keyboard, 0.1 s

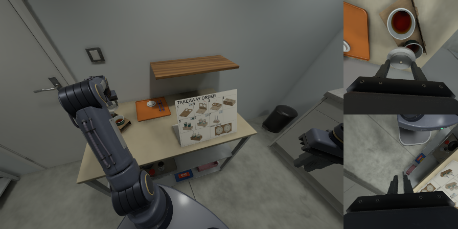R 394 347 137, 0 100 0, -87 0 49, 14. L -416 513 607, -17 94 30, -87 0 -50, 58. Base. Camera 665, 0 70 71, 100 0 0

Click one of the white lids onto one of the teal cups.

L> a10 f3 s3 q2 x3
